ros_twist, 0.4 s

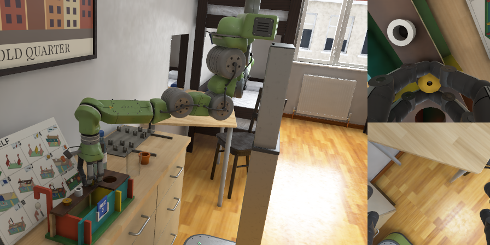R 161 -721 226, 34 -28 -90, -71 -71 -5, 126, tips 18 -74 147, 18 74 147, -18 74 147, -18 -74 147. L 446 528 114, 0 0 -100, 86 -52 0, 0, tips 19 6 145, 18 -4 146, -18 -6 146, -18 6 146. Base. Camera -92 1393 686, 24 -92 -32, -96 -28 9

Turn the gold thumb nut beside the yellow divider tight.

right_twist: {linear: {x: 0.000, y: 0.000, z: 0.000}, angular: {x: 0.00, y: 0.00, z: 0.00}}
right_gripper: {position: 0.126}
right_thumb: {thumb_x: 0.000, thumb_y: 0.000, thumb_z: 0.000}
right_index: {index_x: 0.000, index_y: 0.000, index_z: 0.000}
right_middle: {middle_x: 0.000, middle_y: 0.000, middle_z: 0.000}
right_ring: {ring_x: 0.000, ring_y: 0.000, ring_z: 0.000}
left_twist: {linear: {x: 0.001, y: 0.000, z: -0.001}, angular: {x: 0.00, y: 0.00, z: -1.86}}
left_gripper: {position: 0.000}
left_thumb: {thumb_x: -0.001, thumb_y: -0.010, thumb_z: -0.006}
left_index: {index_x: 0.000, index_y: 0.015, index_z: -0.009}
left_middle: {middle_x: 0.000, middle_y: 0.015, middle_z: -0.009}
left_ring: {ring_x: 0.000, ring_y: -0.015, ring_z: -0.010}
cmd_vel: {linear: {x: 0.000, y: 0.000}, angular: {z: 0.000}}
